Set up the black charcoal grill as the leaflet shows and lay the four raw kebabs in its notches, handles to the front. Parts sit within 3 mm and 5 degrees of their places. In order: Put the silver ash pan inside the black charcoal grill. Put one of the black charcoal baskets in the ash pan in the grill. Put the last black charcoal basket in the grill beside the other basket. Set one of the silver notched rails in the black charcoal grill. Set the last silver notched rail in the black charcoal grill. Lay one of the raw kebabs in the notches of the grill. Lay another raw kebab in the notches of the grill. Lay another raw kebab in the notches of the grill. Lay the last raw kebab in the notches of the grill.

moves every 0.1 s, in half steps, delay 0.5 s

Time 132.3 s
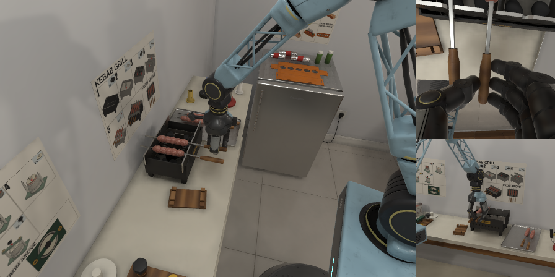C542 R518670426503600509517491598011t500480675i530515679m500515678r470514677e574512371

hold
hold
R500502500t500517493i500489495m500491496r500493498
R500500500500500500500t500506498i500496499m500497499r500498500
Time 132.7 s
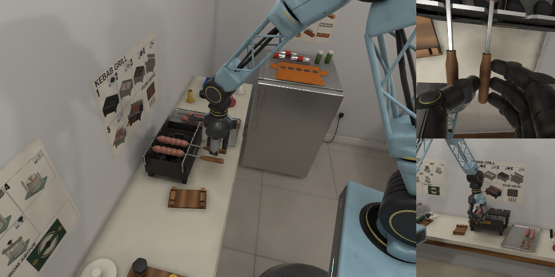C542 R518671426502600509518490598011t500480675i530515679m500515678r470514677e574512371

Rt500499500i500501500m500501500r500501500
hold
Rm500501500r500501500
Rt500500499i500501500m500501500r500501500
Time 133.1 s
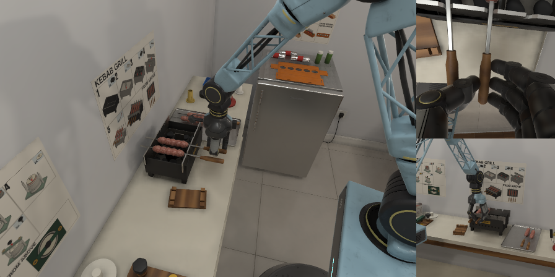C542 R518672426503600509518490598012t500480675i530516679m500515678r470514677e573513371

Rt500498500i500503500m500503500r500503500
Rt500497500r500503500
Rt500497500
Rt500498500i500503499m500503500r500503500
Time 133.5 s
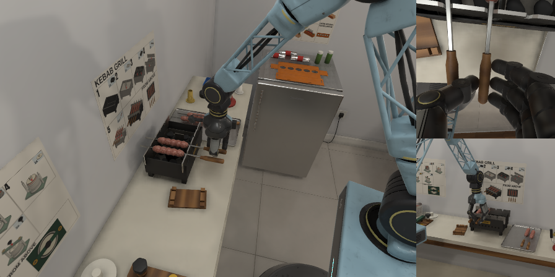C542 R518671426503600509518490598015t500478676i530517679m500517678r470516678e573513371

Rt500499500i500503499r500503500
Rt500501500i500502499
hold
hold
